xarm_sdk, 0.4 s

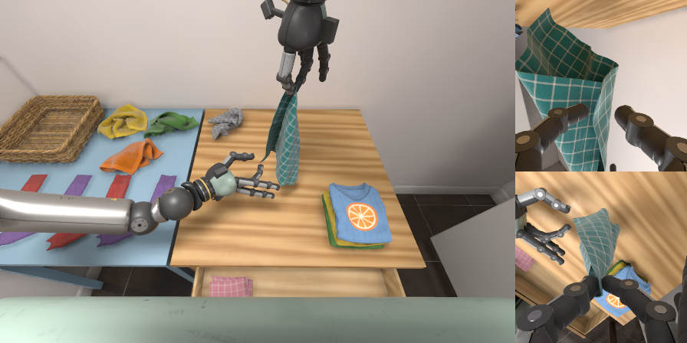R 529 -75 1189, 0 0 -100, 74 -67 0, 0, tips 0 -10 146, 23 84 143, 0 8 148, -23 78 145. L 496 12 968, 63 -77 -14, 78 60 17, 24, tips 0 22 145, 23 -103 129, 0 -20 147, -23 -101 131. Base. Head 0 54. Camera 127 1 1445, 58 0 -82, 0 -100 0
right.set_servo_cartesian([529.4, -74.8, 1189.3, 180.0, -0.1, 47.7])
right.set_gripper_position(0)
right.move_thumb(0.0, -9.9, 146.2)
right.move_index(23.0, 84.0, 143.1)
right.move_middle(0.0, 7.5, 148.0)
right.move_ring(-23.0, 77.8, 145.1)
left.set_servo_cartesian([496.1, 11.6, 967.8, 130.2, 77.2, 78.7])
left.set_gripper_position(160)
left.move_thumb(0.0, 22.0, 145.1)
left.move_index(23.0, -102.6, 129.2)
left.move_middle(0.0, -19.5, 146.6)
left.move_ring(-23.0, -100.7, 130.9)
base.move(0.0, 0.0, 0.0)
head.move(0.1, 54.4)

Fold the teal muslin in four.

right.set_servo_cartesian([529.4, -74.8, 1189.4, 180.0, -0.1, 47.7])
right.move_thumb(0.0, 2.7, 140.5)
right.move_index(23.0, 88.8, 139.4)
right.move_middle(0.0, -10.2, 139.3)
right.move_ring(-23.0, 77.8, 145.0)
left.set_servo_cartesian([498.2, 1.2, 965.8, 130.0, 77.2, 78.6])
left.set_gripper_position(158)
left.move_thumb(0.0, 21.9, 145.2)
left.move_index(23.0, -102.9, 129.4)
left.move_middle(0.0, -19.8, 146.9)
left.move_ring(-23.0, -102.8, 128.9)
